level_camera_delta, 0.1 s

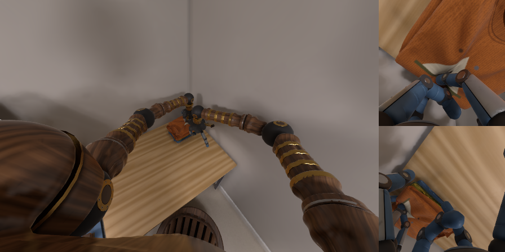R 56 817 607, 1 99 17, -83 10 -55, 77, tips 0 -84 179, 140 0 161, 0 12 179, 26 0 113. L 8 880 775, 5 100 4, -83 6 -56, 11, tips 0 -4 169, -26 0 114, 0 -35 182, -139 0 161. Base. Head 18 50. Camera 954, 0 77 64, 100 0 0

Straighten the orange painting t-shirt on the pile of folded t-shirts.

R500500500500500500501t500500500i500500500m500500500r500500501 L500501500502500497497t500500500i500500500m500503500r499501499 B500500500
